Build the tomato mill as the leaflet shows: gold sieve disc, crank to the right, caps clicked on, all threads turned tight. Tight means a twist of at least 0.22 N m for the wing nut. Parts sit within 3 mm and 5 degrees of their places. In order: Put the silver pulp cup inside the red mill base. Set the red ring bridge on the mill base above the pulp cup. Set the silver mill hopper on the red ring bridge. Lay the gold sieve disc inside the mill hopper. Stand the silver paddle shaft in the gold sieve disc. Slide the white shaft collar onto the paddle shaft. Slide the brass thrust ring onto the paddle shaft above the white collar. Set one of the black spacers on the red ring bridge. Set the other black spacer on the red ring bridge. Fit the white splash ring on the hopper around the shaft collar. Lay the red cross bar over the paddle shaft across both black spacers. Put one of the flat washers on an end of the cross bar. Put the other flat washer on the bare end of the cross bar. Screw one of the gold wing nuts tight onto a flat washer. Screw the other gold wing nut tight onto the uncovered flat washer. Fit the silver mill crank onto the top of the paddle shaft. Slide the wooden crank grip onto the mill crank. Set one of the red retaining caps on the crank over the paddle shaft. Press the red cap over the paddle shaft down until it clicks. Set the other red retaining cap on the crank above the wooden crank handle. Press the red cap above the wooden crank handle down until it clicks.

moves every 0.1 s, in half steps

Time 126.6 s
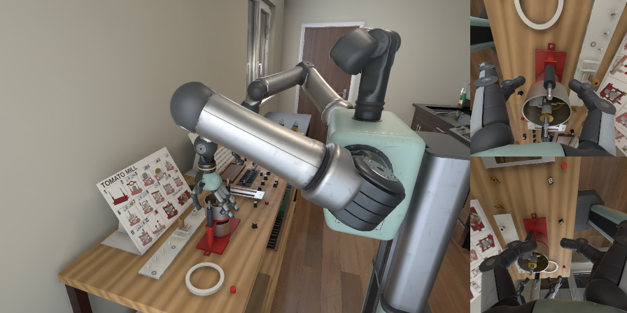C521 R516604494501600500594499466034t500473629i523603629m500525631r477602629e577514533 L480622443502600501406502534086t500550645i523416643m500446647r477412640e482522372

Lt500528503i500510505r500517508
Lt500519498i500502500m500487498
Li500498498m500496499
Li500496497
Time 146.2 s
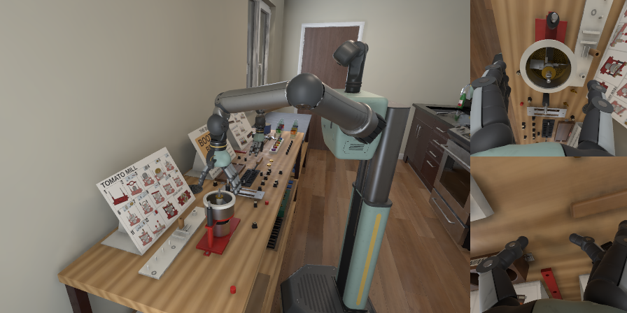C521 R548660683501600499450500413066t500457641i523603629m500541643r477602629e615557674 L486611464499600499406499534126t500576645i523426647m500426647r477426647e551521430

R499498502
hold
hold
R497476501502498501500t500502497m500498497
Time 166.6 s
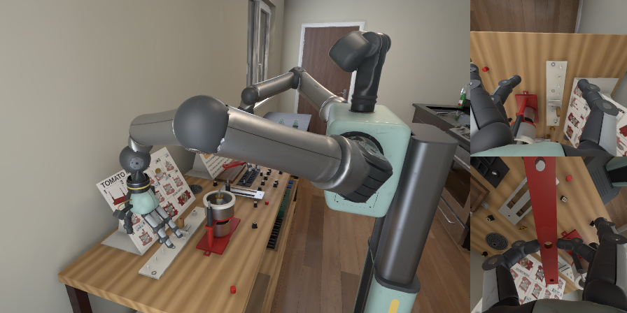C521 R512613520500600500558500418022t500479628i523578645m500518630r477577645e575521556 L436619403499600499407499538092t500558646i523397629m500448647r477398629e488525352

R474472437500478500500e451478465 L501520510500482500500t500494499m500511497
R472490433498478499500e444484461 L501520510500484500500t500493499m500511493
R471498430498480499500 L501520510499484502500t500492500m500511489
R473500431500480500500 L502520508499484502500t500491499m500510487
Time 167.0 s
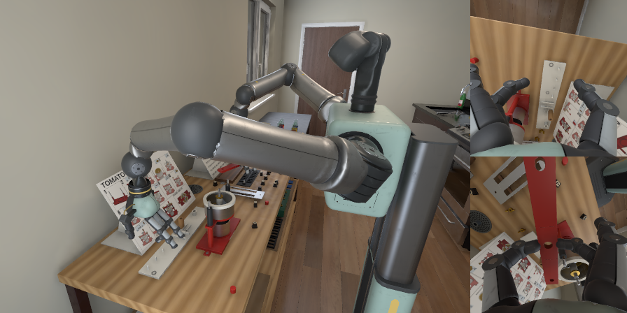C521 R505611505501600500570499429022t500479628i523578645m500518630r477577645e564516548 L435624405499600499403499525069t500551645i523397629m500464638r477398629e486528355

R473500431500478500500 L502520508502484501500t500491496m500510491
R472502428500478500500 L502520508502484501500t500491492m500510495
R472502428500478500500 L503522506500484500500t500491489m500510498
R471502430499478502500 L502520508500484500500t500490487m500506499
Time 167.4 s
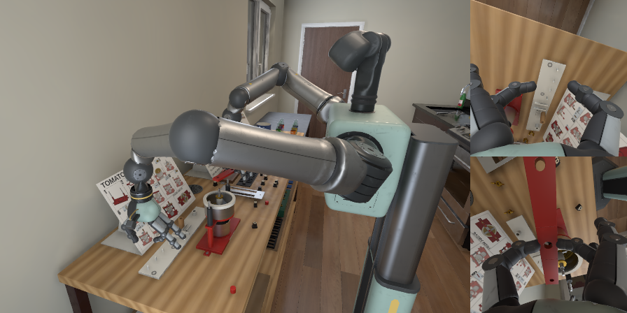C521 R499611490501600500581499442022t500479628i523578645m500518630r477577645e553516538 L435629407499600499401499513045t500538636i523397629m500475631r477398629e485532356

R472502433499480502500e455496446 L502520508500484500500t500490491m500504500
R473500431500480500500e456494440 L502520508500482500500t500491495m500502500
R474500434500480500500e458500441 L503522506500482500500t500493499
R475502435500480500500e460504445 L502522504502484501500t500494500
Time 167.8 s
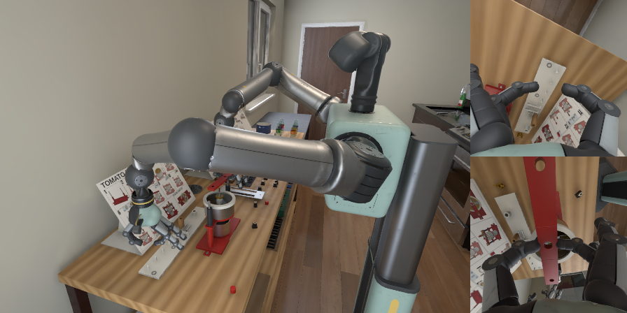C521 R492612475501600500589499455022t500479628i523578645m500518630r477577645e543515526 L435634409500600499400500500032t500528629i523397629m500478631r477398629e483536358

R478502441499482502500e466504448 L501520505501484503500
R481502450499484502500e471504453 L503520506499484502500t500495499i500501501m500504498r500501501
R484504463498488499500e476506461 L505520507500484500500t500499500i500500501m500501500r500499500
R491508476498492499500 L503522506500484500500m500502500
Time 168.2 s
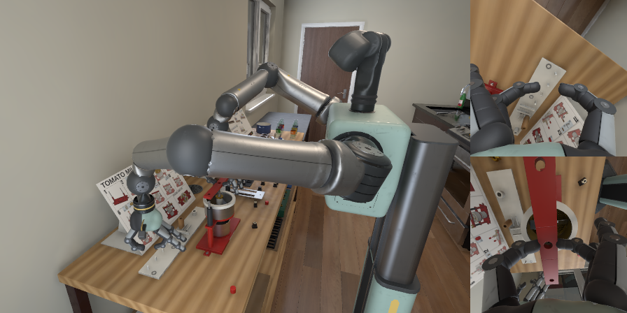C521 R487614464502600500594498465022t500479628i523578645m500518630r477577645e537515516 L435639410499600499401499487027t500524629i523397629m500480630r477397629e482539359

R496506486 L503522506500484500500t500497499i500504503m500505498r500503502
L503520506500484500500t500499500i500501500m500499500r500501500
R504498500 L504520505499484502500i500497497r500497498
L504520505499484502500i500495496r500498498
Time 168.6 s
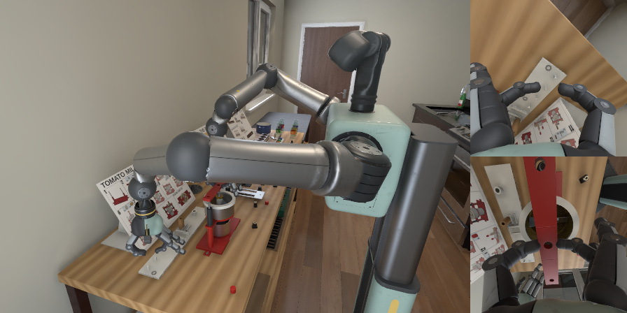C521 R487615463502600499594498466022t500479628i523578645m500518630r477577645e536516514 L435644411499600499403499475026t500523629i523401633m500480630r477400631e482543360

L502522504502484501500r500496496
L502522504502484501500i500496496r500498498
L502524504500486500500i500499498
L502526504500488500500i500499499
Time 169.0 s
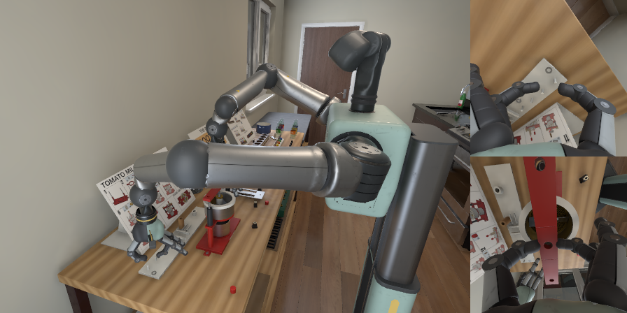C521 R487615463502600499594498466022t500479628i523578645m500518630r477577645e536516514 L435650412499600500407499464026t500523629i523398629m500479630r477398629e481547361

L503526502500488500500
L503526502499490502500
L503522502499494502500
L503520502
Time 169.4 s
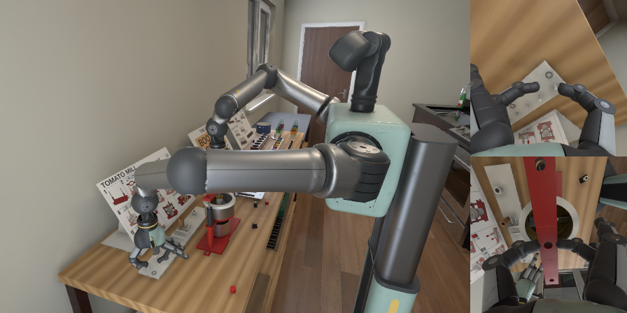C521 R487615463502600499594498466022t500479628i523578645m500518630r477577645e536516514 L435655412499600499409499458026t500523629i523397629m500479630r477398629e480551362

L502516501
L503516499
L503512499
hold
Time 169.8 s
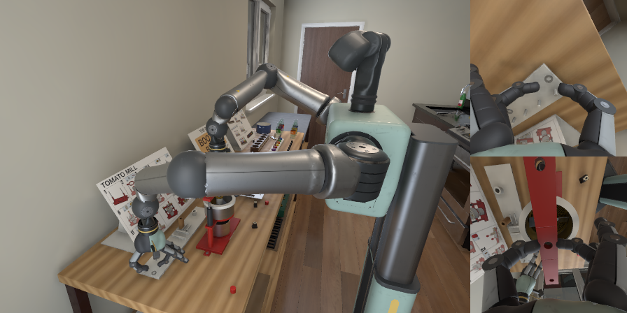C521 R487615463502600499594498466022t500479628i523578645m500518630r477577645e536516514 L434659412499600499409499458026t500523629i523397629m500479630r477398629e480553363

hold
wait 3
R503498502 L505496503
hold
hold
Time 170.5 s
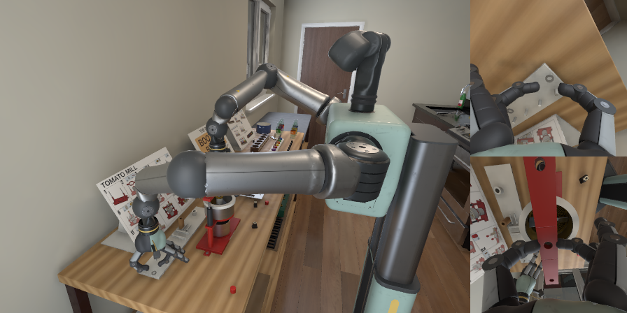C521 R487615463502600499594498466022t500479628i523578645m500518630r477577645e536516514 L435659412499600499409499458026t500523629i523397629m500479630r477398629e480553363

hold
R505498503
R507500504500498500500
R505502503
R503506502
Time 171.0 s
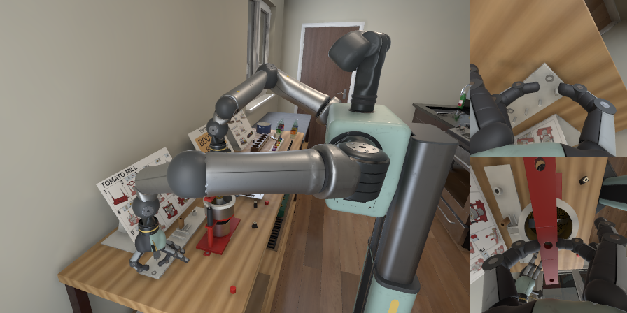C521 R487615463502600499594498467022t500479628i523578645m500518630r477577645e536516515 L435659412499600499409499458026t500523629i523397629m500479630r477398629e480553363

R503508502
R504508500
R503506499 L503498502
R503506502
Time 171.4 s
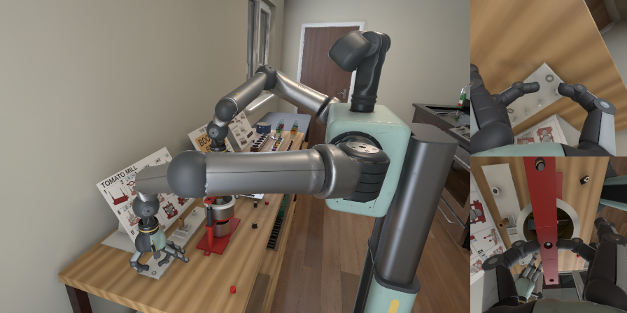C521 R487618463502600499594498467022t500479628i523578645m500518630r477577645e535517515 L435659412499600499409499458026t500523629i523397629m500479630r477398629e480553363

hold
hold
R503498502
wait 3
R504500500
R504510500
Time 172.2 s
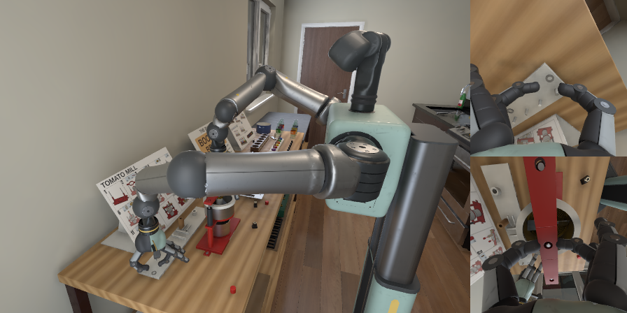C521 R488619463502600499594498467022t500479628i523578645m500518630r477577645e535518515 L435659412499600499409499458026t500523629i523397629m500479630r477398629e480553363

R503518502
R502516501
R502512501
hold
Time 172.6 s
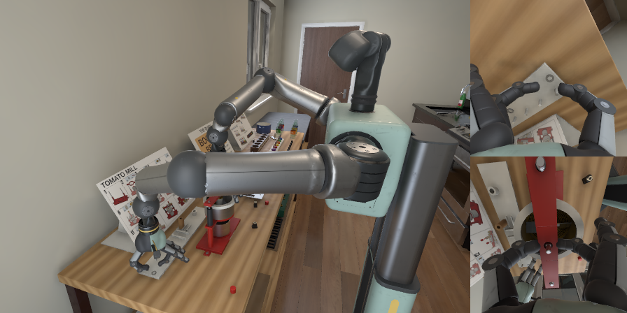C521 R487622463502600499594498467022t500479628i523578645m500518630r477577645e534520515 L435659412499600499409499458026t500523629i523397629m500479630r477398629e480553363

hold
hold
R503496502
R503488502t500511496m500480488
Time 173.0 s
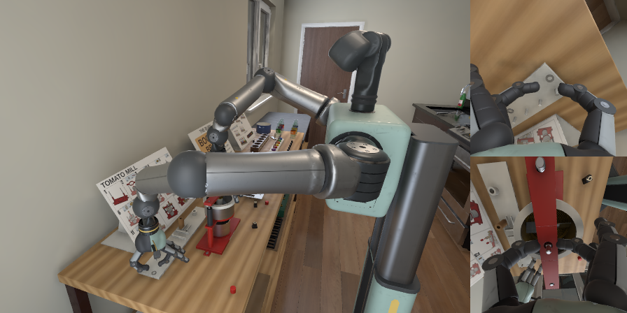C521 R488621463502600499594498467022t500479628i523578645m500518630r477577645e534520515 L435659412499600499409499458026t500523629i523397629m500479630r477398629e480553363

hold
hold
hold
hold
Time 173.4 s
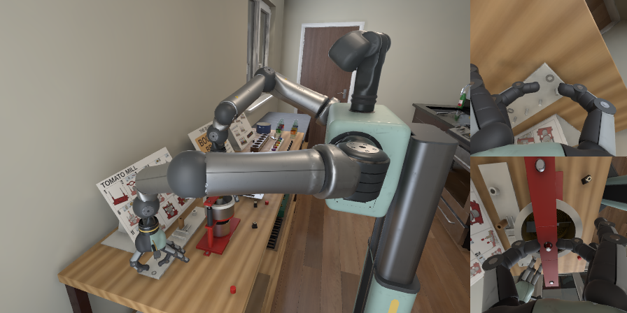C521 R488620463502600499594498467022t500478629i523578645m500518630r477577645e534519515 L435659412499600499409499458026t500523629i523397629m500479630r477398629e480553363

R503498502499500490500
R503498502499500478500
R503500502497500473500
R504500500498500476500
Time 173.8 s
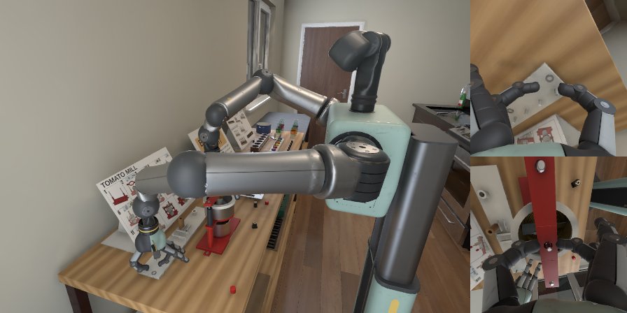C521 R488621463518598498593483467022t500478629i523578645m500518630r477577645e532521510 L435659412499600499409499458026t500523629i523397629m500479630r477398629e480553363

R504502500499500486500
R506504501
R506506501
R506508501
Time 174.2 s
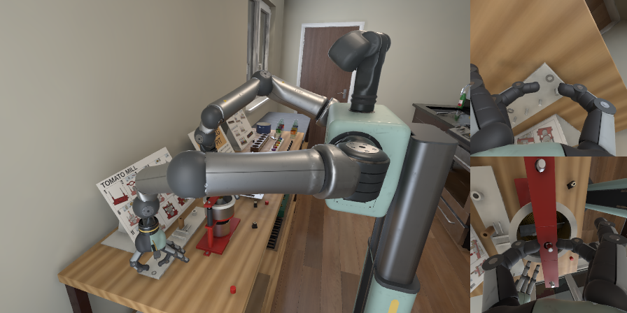C521 R488621463521598498592479467022t500478628i523578645m500518630r477577645e530522507 L435659412499600499409499458026t500523629i523397629m500479630r477398629e480553363

hold
hold
R506500501
R506492501
R504492500
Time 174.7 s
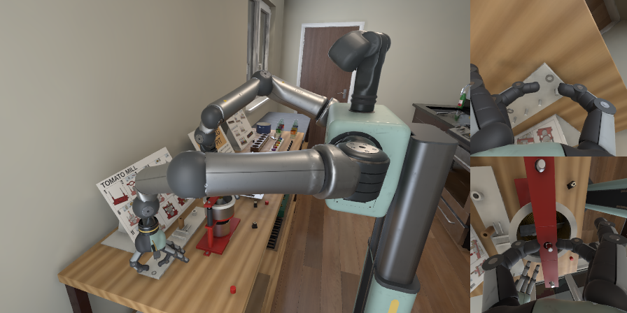C521 R488621463522598498592479467022t500478629i523578645m500518630r477577645e530522507 L435659412499600499409499458026t500523629i523397629m500479630r477398629e480553363

hold
hold
R506496501503500511500
R506496501507500520500
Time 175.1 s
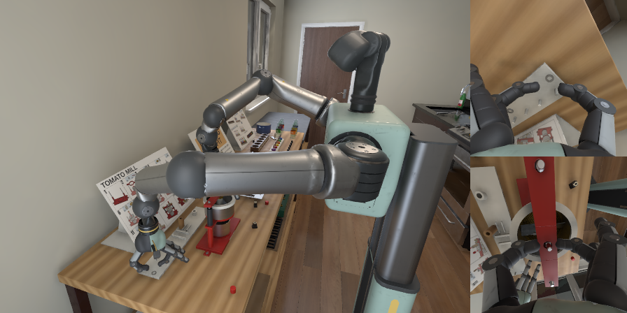C521 R488621463516599500593484467022t500478629i523578645m500518630r477577645e531521508 L435659412499600499409499458026t500523629i523397629m500479630r477398629e480553363

R505496503508500526500
R506498501509500524500
R503504502505500515500
R503508502
